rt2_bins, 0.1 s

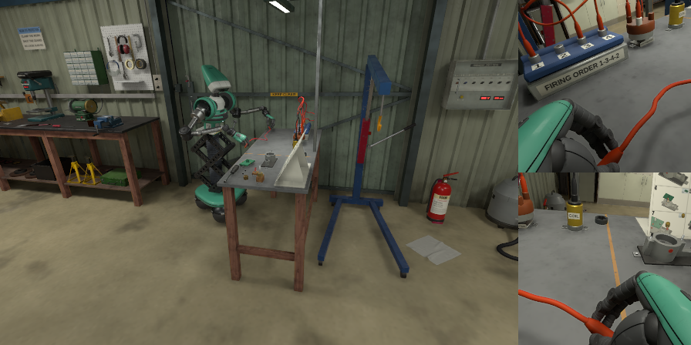R 459 -284 883, 17 48 -86, 97 -25 5, 10, tips 15 31 124, 24 56 126, 7 56 125, -10 43 56, -22 42 51. L 458 329 880, 2 -42 -91, -99 12 -8, 10, tips 14 -29 124, 24 -55 125, 6 -53 126, -10 -43 55, -22 -42 51. Base. Camera 1364 -2312 1574, -34 85 -39, 93 35 -4

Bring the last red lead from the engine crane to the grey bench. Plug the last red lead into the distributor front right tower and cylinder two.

0 130 130 141 133 126 126 255 128 128 128 128 128 128 128 128 128 128 128 128 128 128 128 126 128 140 123 127 130 255 128 128 128 128 128 128 128 128 128 128 128 128 128 128 128 128 128 128
